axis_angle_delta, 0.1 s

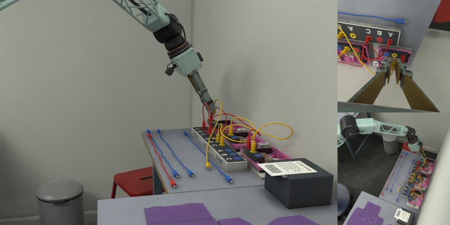R 964 637 115, 50 0 -87, -1 100 0, 10. Base. Camera 550 -659 385, 19 96 -21, 98 -19 0

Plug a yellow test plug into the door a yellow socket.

position: 0.0 0.0 -0.1; gripper: 0.0
base: 0.0 0.0 0.0
